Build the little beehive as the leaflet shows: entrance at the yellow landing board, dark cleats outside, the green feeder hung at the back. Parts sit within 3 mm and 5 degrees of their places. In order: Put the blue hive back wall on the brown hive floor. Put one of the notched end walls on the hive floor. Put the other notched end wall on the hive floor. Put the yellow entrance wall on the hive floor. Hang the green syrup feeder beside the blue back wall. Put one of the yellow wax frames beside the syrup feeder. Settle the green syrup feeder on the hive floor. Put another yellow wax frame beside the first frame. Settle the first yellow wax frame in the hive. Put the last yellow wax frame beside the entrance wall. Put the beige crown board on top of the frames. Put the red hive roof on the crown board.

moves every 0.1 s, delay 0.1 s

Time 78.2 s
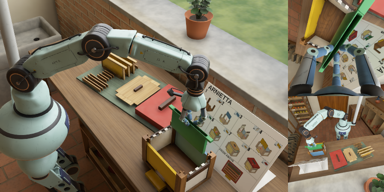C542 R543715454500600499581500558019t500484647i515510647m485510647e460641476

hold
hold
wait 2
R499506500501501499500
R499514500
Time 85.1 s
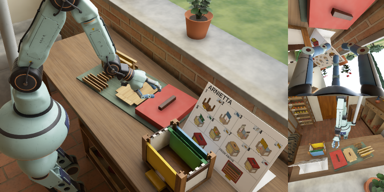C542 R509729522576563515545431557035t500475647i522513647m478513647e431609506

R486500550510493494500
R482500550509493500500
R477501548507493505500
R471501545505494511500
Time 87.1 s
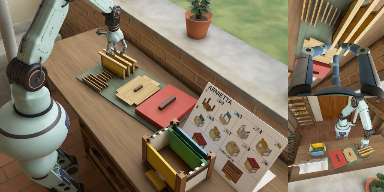C542 R459736610502600503569496572035t500475647i522513647m478513647e420622548

R483528530497500502500
R491527516
R497520506
R499512501
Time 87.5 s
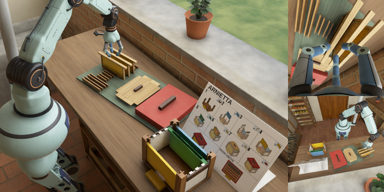C542 R454747619501600499569500572035t500475647i522513647m478513647e421632558

R500505500
hold
hold
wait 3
R500505499
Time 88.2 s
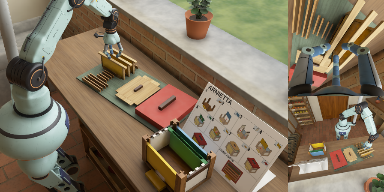C542 R454748619501600500569500572035t500475647i522513647m478513647e421632558

R500510499
R500512499
R500511500
R500508500
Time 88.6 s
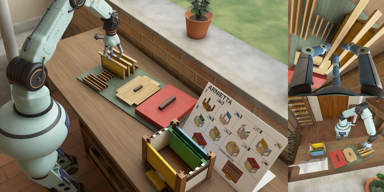C542 R454752618501600500569500572035t500475647i522513647m478513647e422635559

R500506500
R500504500
R500503500
hold
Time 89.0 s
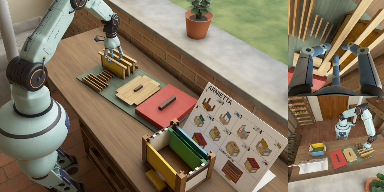C542 R454754618501600500569500572035t500475647i522513647m478513647e423636560

hold
hold
Rt500512500i493496500m507496500
hold
hold
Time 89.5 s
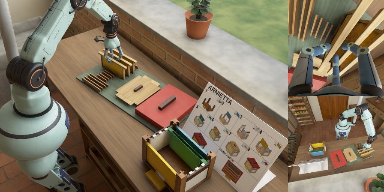C542 R454755618501600500569500572027t500480647i520511647m480511647e423636560

Rt500507498i495496499m505496499
Rt500510497i493494498m507494498
Rt500513495i491491497m509491497
Rt500515493i491489495m509489495
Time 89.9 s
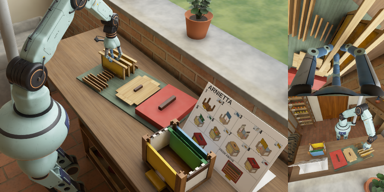C542 R454754618501600500569500572020t500484648i515511648m485511648e423636560

Rt500517491i492487494m508488494
Rt500519489i493486493m507486493
hold
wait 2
R500492500
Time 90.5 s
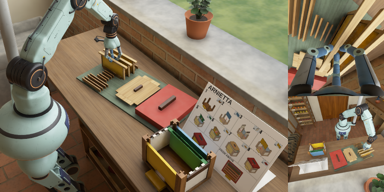C542 R454755618501600500569500572017t500484647i514510647m486510647e423636560

R500484500
R500474500
R500465500
R500455501
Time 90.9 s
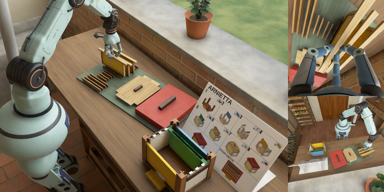C542 R454744618501600500569499572017t500484647i514510647m486510647e421630557

R500448500
R503448493
R508453484
R515464470
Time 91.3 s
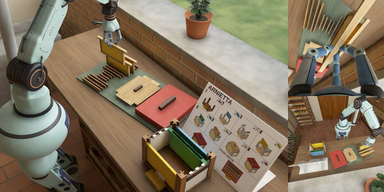C542 R455723615501600500569499572017t500484647i514510647m486510647e417620548

R521475459
R524485454500501500500
R525491452500502500500
R525495451499502500500
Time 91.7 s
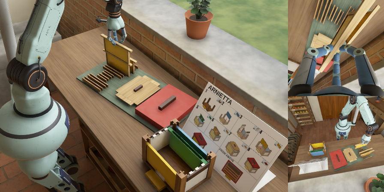C542 R465715596501600501570499571017t500484647i514510647m486510647e418612535

R525497451499502500500
R525498451499502500500
R524499451499502500500
R525500450499502500500
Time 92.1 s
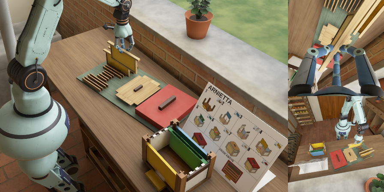C542 R475714574501600500572499569017t500484647i514510647m486510647e419608524

R525500451499502500500
R525500451499502500500
R525500451499502500500
R525499451499502499500
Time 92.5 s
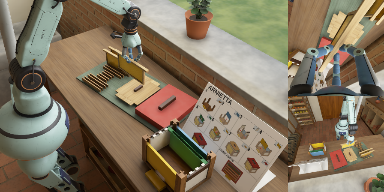C542 R486714553500600500574500567017t500484647i514510647m486510647e422606516

R524499451499502499500
R525500451499502500500
R525500451500502500500
R525500451500502500500
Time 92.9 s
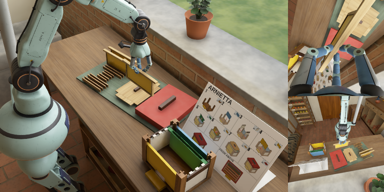C542 R497714531500600500576500565017t500484647i514510647m486510647e426607509

R525500451499502499500
R525500451499502499500
R524500452499502500500
R525500452499502500500
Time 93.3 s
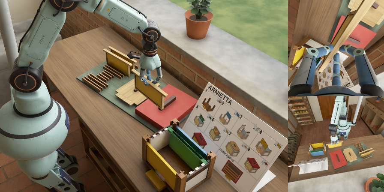C542 R507714510500600500578500563017t500484647i514510647m486510647e431609502

R526500451
R525500452499502499500
R524500452499502499500
R524500451499502500500
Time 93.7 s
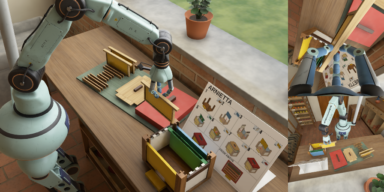C542 R518714488500600499580500561017t500484647i514510647m486510647e439615494

R525500451500502500500
R525500451
R524500452499501499500
R524501453
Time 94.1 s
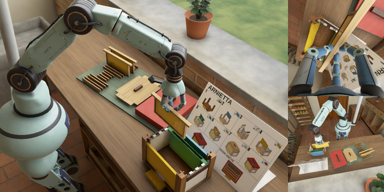C542 R528714467500600500581500559017t500484647i514510647m486510647e448623484

R522502456
R518503465
R512504476
R507504487
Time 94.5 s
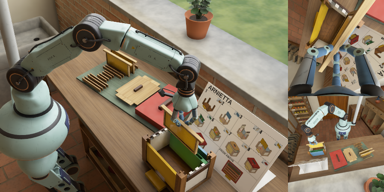C542 R536715451500600499581500559017t500484647i514510647m486510647e455633476

R503503495500501500500
hold
hold
hold
R500500500
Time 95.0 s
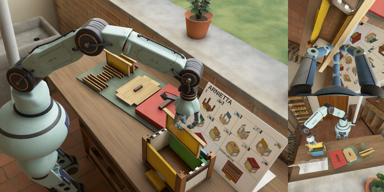C542 R537716450500600499582500558017t500484647i514510647m486510647e455635475

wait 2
R500506499
R500514499
R500520499
R500523500
